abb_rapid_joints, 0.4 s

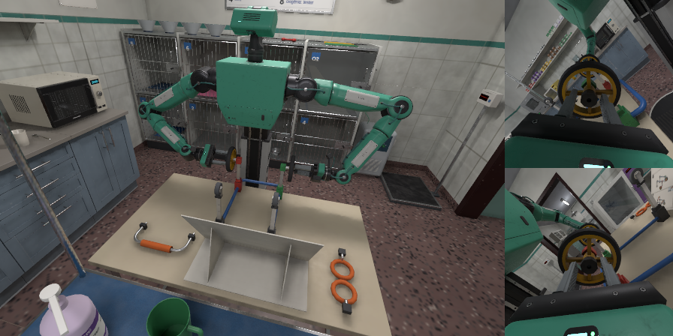R joints -4 61 -55 127 -31 33 -91, 236 -81 184, -1 100 1, 82 2 -57, 45. L joints 15 87 -79 118 0 59 149, 233 272 185, 2 -100 0, -54 -1 -84, 45. Torso joints 758. Base. Camera 1205 249 761, -84 -17 -52, -23 97 5
T_ROB_R: MoveAbsJ [-3.8,61.3,-54.6,127.5,-30.9,33.3,-90.5], vmax, fine, tool0;
T_ROB_R: g_MoveTo 44.7;
T_ROB_L: MoveAbsJ [15.0,87.4,-79.1,117.7,0.2,59.1,148.6], vmax, fine, tool0;
T_ROB_L: g_MoveTo 44.7;
Set_torso [758.5];
Set_base [0.0,0.0,0.0];

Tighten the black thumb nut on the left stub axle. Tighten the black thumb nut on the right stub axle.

T_ROB_R: MoveAbsJ [-4.0,61.2,-54.4,127.4,-30.8,33.4,-90.9], vmax, fine, tool0;
T_ROB_R: g_MoveTo 4.7;
T_ROB_L: MoveAbsJ [14.9,87.4,-79.2,117.6,0.3,59.2,149.2], vmax, fine, tool0;
T_ROB_L: g_MoveTo 4.7;
Set_base [-0.1,0.1,0.0];
